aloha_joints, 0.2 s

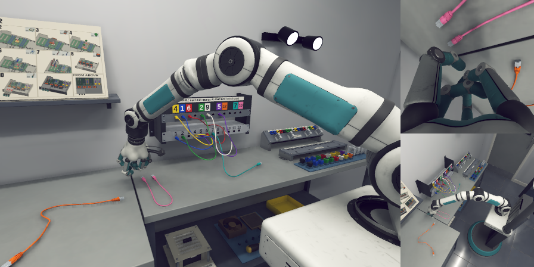R joints -31 56 64 -10 41 -63, 735 366 928, 34 6 -94, -18 98 0, 22, tips 0 -19 132, -14 5 115, 12 16 133, -12 16 133, 20 7 90. Torso joints 703. Base. Camera -78 449 1308, 87 -40 -27, -41 -91 2
[-0.534, 0.977, 1.119, -0.179, 0.723, -1.104, 0.14, 0.000, -0.019, 0.132, -0.014, 0.005, 0.115, 0.012, 0.016, 0.133, -0.012, 0.016, 0.133, 0.020, 0.007, 0.090, 0.703, 0.000, 0.000, 0.000]

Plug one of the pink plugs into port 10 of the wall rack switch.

[-0.523, 0.990, 1.110, -0.166, 0.747, -1.108, 0.14, 0.000, -0.019, 0.133, -0.018, 0.006, 0.107, 0.011, 0.015, 0.132, -0.012, 0.015, 0.133, 0.020, 0.007, 0.093, 0.703, 0.000, 0.000, 0.000]
